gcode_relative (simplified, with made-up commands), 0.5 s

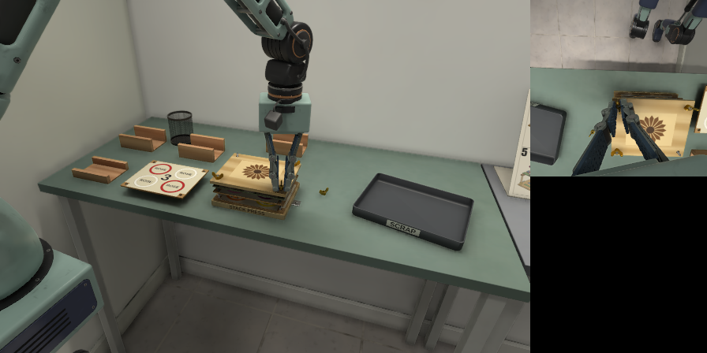R 483 -213 93, 0 0 -100, -40 92 0, 11. Base. Camera -114 -443 478, 79 35 -51, 41 -91 1

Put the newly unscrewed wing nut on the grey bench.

G91 G1 X-0.3 Y0.2 Z4.8 A0.0 B0.0 C0.0 S0.0
